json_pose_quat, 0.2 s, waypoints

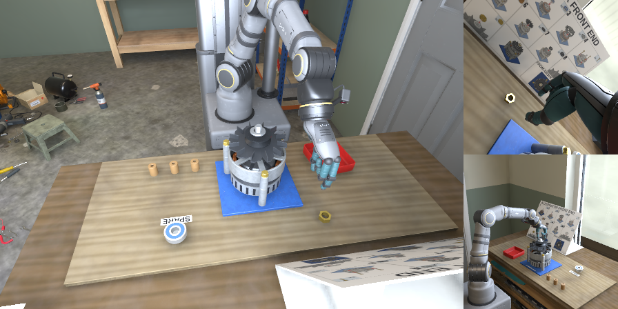R 562 99 127, 1 -3 -100, 100 -1 1, 25, tips 12 14 105, 12 66 106, 5 37 62. Base. Camera 913 -127 527, -74 10 -67, 14 99 -1
{"arm": {"position": [0.562, 0.099, 0.127], "rotation": [0.014, 0.709, 0.705, -0.006], "gripper": 0.025, "thumb": [0.012, 0.014, 0.105], "index": [0.012, 0.066, 0.106], "middle": [0.005, 0.037, 0.062]}, "base": [0.000, 0.000, 0.000]}

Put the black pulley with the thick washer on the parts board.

{"arm": {"position": [0.531, 0.068, 0.178], "rotation": [0.028, 0.709, 0.705, -0.015], "gripper": 0.024, "index": [0.013, 0.066, 0.105]}, "base": [0.000, 0.000, -0.001]}
